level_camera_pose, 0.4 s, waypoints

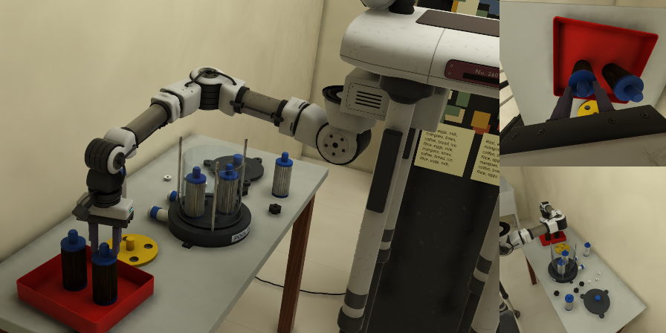R -252 737 1055, -1 100 0, -99 -1 14, 38. Base. Camera 880, 4 43 90, 100 -9 0
R437684514499600500401499514038 B500500500

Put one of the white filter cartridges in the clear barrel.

R437675517499600501401499515038
